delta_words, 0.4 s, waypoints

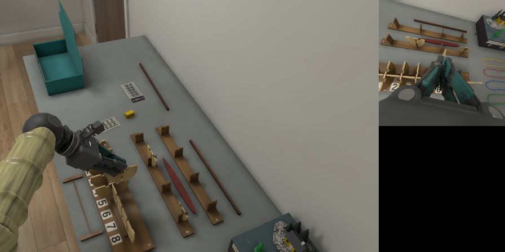R -141 763 618, 63 75 21, 31 0 -95, 3. Camera 948, 5 69 72, 100 -8 0

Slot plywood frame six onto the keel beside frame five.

R left 11 down 12 near 31 ccw 8 close 3
